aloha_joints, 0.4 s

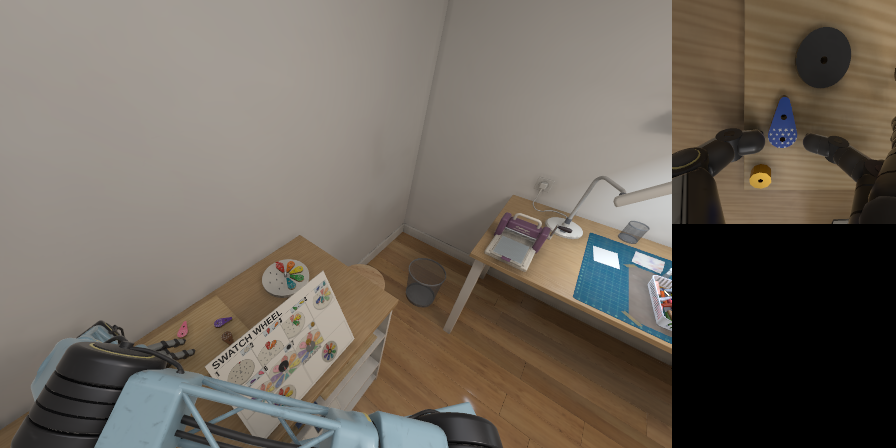R joints -74 70 -27 69 27 49 93, 490 700 820, 6 -7 -100, 66 -74 9, 42, tips 0 -34 158, 30 124 157, 0 32 161, -30 124 157. Torso joints 594. Base. Camera 24 188 1757, 77 -15 -63, -19 -98 0
[-1.297, 1.218, -0.466, 1.198, 0.473, 0.863, 1.629, 0.28, 0.000, -0.034, 0.158, 0.030, 0.124, 0.157, 0.000, 0.032, 0.161, -0.030, 0.124, 0.157, 0.594, 0.000, 0.000, 0.000]

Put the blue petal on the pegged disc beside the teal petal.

[-1.296, 1.225, -0.463, 1.197, 0.475, 0.856, 1.629, 0.28, 0.000, -0.033, 0.158, 0.030, 0.124, 0.157, 0.000, 0.032, 0.160, -0.030, 0.125, 0.158, 0.594, 0.000, 0.000, 0.000]
